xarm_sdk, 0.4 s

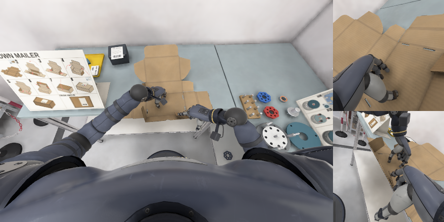R 314 -122 897, -1 25 -97, 66 73 18, 72, tips 15 -12 123, 15 107 123, 6 43 74, -10 40 66, -21 39 60. L 454 11 867, -6 -12 -99, -87 49 0, 35, tips 15 -12 125, 15 -80 126, 6 -44 74, -10 -40 66, -21 -39 59. Base. Head -2 64. Camera 107 -2 1448, 44 -2 -90, -4 -100 0
right.set_servo_cartesian([314.2, -121.6, 896.8, 169.7, -9.8, 139.7])
right.set_gripper_position(639)
right.move_thumb(15.0, -12.3, 122.7)
right.move_index(14.9, 106.6, 123.3)
right.move_middle(6.3, 43.3, 74.5)
right.move_ring(-10.2, 39.9, 66.4)
right.move_little(-21.2, 39.1, 59.6)
left.set_servo_cartesian([453.7, 10.8, 867.4, -179.9, -7.6, -119.5])
left.set_gripper_position(307)
left.move_thumb(14.8, -11.9, 124.6)
left.move_index(15.1, -79.5, 125.7)
left.move_middle(6.2, -43.6, 74.3)
left.move_ring(-9.6, -39.7, 65.9)
left.move_little(-21.2, -38.9, 59.4)
base.move(0.0, 0.0, 0.0)
head.move(-2.4, 64.1)

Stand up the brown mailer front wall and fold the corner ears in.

right.set_servo_cartesian([327.4, -139.1, 912.4, 169.8, -10.0, 139.8])
right.set_gripper_position(641)
right.move_thumb(15.2, -12.0, 123.0)
right.move_index(15.6, 109.1, 122.1)
right.move_middle(6.3, 43.3, 74.4)
right.move_ring(-10.3, 39.9, 66.4)
right.move_little(-21.6, 39.0, 60.2)
left.set_servo_cartesian([453.5, 11.8, 850.1, -180.0, -7.8, -119.2])
left.set_gripper_position(167)
left.move_thumb(18.2, -24.2, 123.7)
left.move_index(15.4, -79.6, 124.7)
left.move_middle(6.2, -43.2, 74.2)
left.move_ring(-9.6, -39.7, 66.0)
left.move_little(-20.8, -39.1, 58.7)
